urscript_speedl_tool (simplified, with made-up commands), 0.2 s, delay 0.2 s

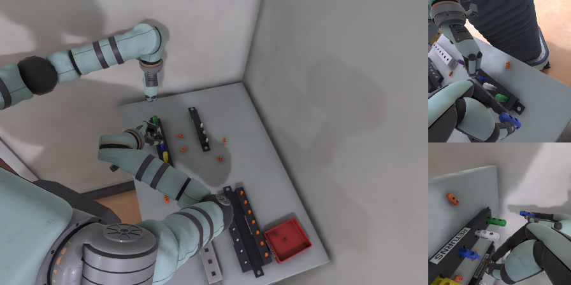R -98 784 493, 69 71 16, -23 0 97, 0, tips 13 30 104, 13 48 105, 6 37 61. L -138 745 634, -7 91 42, -15 -42 89, 5, tips 13 -27 104, 13 -51 105, 5 -38 53. Base. Camera 865, 7 85 53, 100 -9 0

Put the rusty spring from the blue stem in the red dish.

right: speedl(in_tool([-0.077, -0.128, 0.082, 0.35, 0.05, 0.39]), a=5)
right: rq_move(254)
right: set_thumb([0.000, 0.000, 0.000])
right: set_index([0.000, 0.000, 0.000])
right: set_middle([0.000, 0.000, 0.000])
left: speedl(in_tool([0.001, -0.003, 0.003, 0.00, 0.00, 0.00]), a=5)
left: rq_move(255)
left: set_thumb([-0.006, 0.000, 0.004])
left: set_index([0.000, 0.000, 0.000])
left: set_middle([0.000, 0.000, 0.000])
set_base([0.000, 0.000, 0.00])
